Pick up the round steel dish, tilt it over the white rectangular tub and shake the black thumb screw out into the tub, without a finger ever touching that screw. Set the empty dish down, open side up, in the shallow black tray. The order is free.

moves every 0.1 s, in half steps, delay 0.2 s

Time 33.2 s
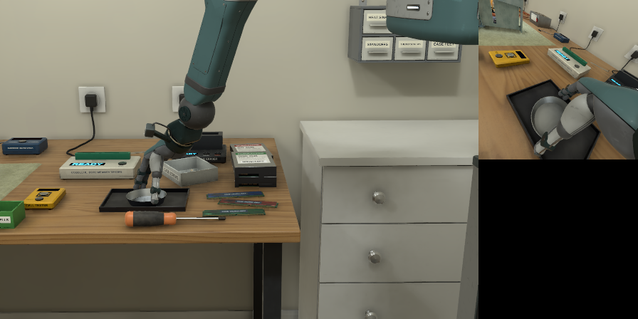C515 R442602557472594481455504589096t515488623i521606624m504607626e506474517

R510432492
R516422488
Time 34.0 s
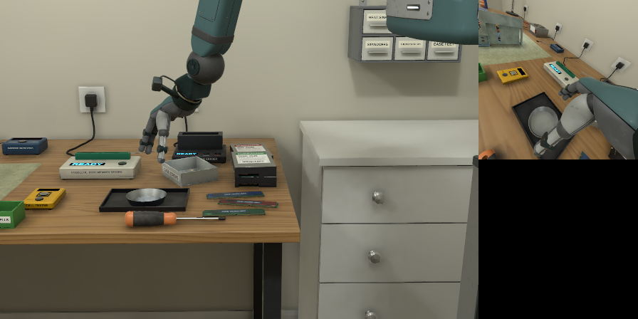C515 R448578553472594481455504589096t515488623i522606624m504606626e508447517

hold
hold
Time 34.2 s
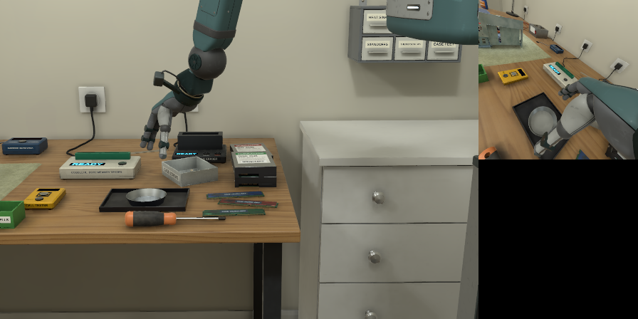C515 R448577553472594481455504589096t515488623i522606624m504606626e508447516

hold
hold
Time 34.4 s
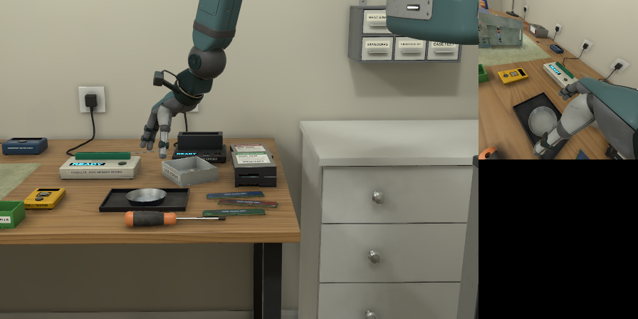C515 R448577553472594481455504589096t515488623i522606624m504606626e508447516

hold
hold
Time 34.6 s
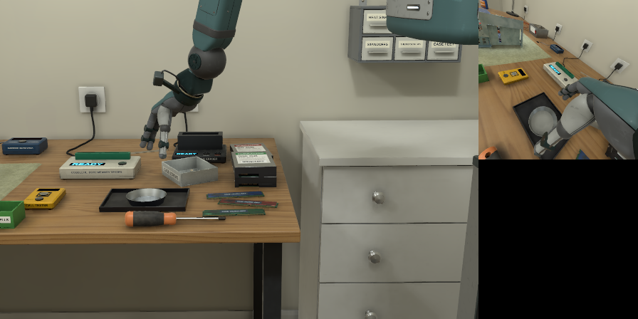C515 R448577553472594481455505589096t515488623i522606624m504606626e508447516

hold
hold
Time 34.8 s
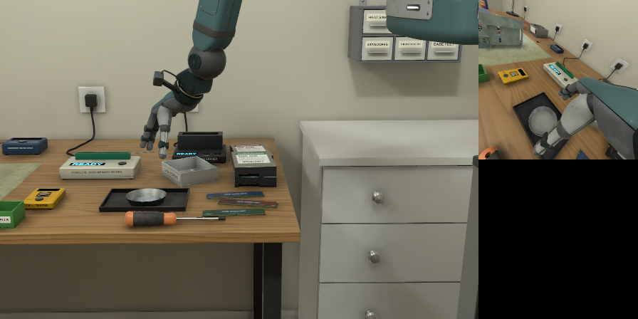C515 R448577553472594481455505589096t515488623i522606624m504606626e508447516

hold
hold
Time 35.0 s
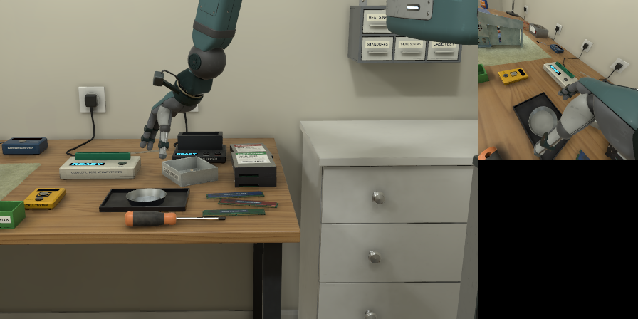C515 R448577553472594481455505589096t515488623i522606624m504606626e508447516

done
